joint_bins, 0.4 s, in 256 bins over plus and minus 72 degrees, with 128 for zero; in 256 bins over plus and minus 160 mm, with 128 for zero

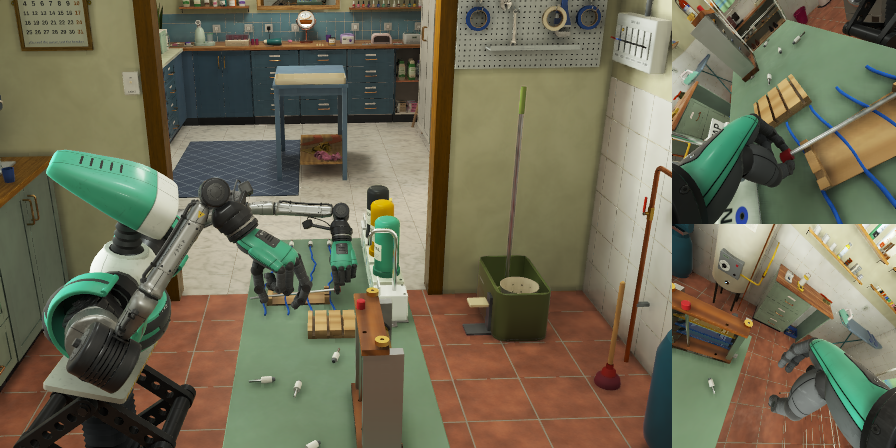R joints 131 65 -67 93 83 -110 34, 472 -357 402, 0 0 -100, 98 -18 0, 44, tips 15 17 124, 24 76 125, 7 76 125, -10 40 66, -21 39 60. L joints 101 65 -94 65 129 -84 -87, 536 397 45, -1 0 -100, -9 100 0, 4, tips 15 -34 124, 15 -62 125, 7 -44 65, -9 -40 58, -21 -40 53. Torso joints 190. Base. Camera 629 -1471 984, -5 93 -37, 100 5 -1

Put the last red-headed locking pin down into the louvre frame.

128 128 128 128 128 128 128 116 128 128 128 128 128 128 128 128 128 128 128 128 128 128 128 135 150 139 160 121 141 130 0 128 128 128 128 128 128 128 128 127 128 127 127 128 127 127 128 128 128 128
